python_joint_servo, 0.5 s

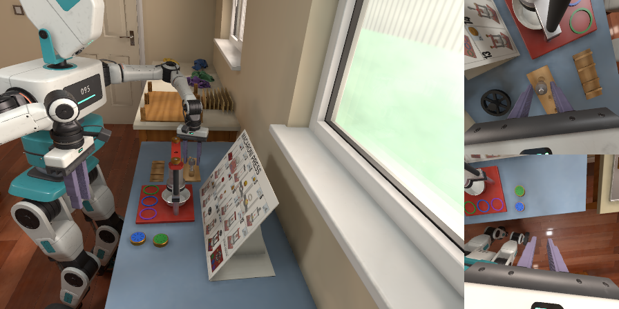R joints 105 79 -85 123 -76 106 41, 340 -350 268, 0 0 -100, 8 -100 0, 29. L joints 90 43 -103 98 -92 77 -31, 473 213 88, 0 0 -100, -100 -7 0, 46. Torso joints 374. Base. Camera 798 -891 786, -11 86 -49, 98 18 9
right.servo_j([1.840, 1.379, -1.475, 2.138, -1.327, 1.844, 0.710])
right.gripper.move(0.029)
left.servo_j([1.570, 0.759, -1.794, 1.712, -1.602, 1.349, -0.546])
left.gripper.move(0.046)
torso.move(0.374)
base.move(0.000, 0.000, 0.000)

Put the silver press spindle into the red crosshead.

left.servo_j([1.565, 0.758, -1.796, 1.710, -1.606, 1.344, -0.547])
left.gripper.move(0.000)
